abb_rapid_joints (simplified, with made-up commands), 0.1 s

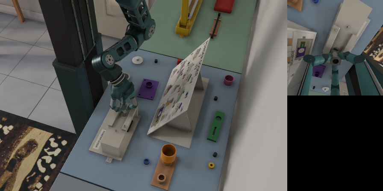R joints 102 -32 134 41 -104 93, 125 -118 146, 0 0 -100, -100 10 0, 16, tips 0 -16 150, 15 9 151, -14 8 151. Torso joints 786. Base. Camera 452 -787 1159, -21 58 -78, 94 34 0
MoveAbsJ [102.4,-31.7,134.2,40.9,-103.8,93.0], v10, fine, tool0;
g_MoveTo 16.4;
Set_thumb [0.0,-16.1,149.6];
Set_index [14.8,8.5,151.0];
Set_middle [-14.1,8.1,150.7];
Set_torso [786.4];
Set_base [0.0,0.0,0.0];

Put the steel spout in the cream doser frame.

MoveAbsJ [98.8,-32.0,133.1,38.5,-100.3,94.2], v150, fine, tool0;
g_MoveTo 1.3;
Set_thumb [0.0,-10.4,146.9];
Set_index [7.6,1.4,146.8];
Set_middle [-7.0,0.1,146.4];
